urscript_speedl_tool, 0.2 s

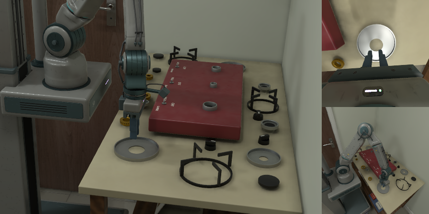R -54 750 1410, 0 100 0, -15 0 -99, 19. Base. Camera 1627, 1 42 91, 100 -3 0

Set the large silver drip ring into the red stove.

speedl(in_tool([0.016, -0.116, -0.009, 0.00, 0.00, 0.00]), a=5)
rq_move(212)
set_base([0.000, 0.000, 0.00])
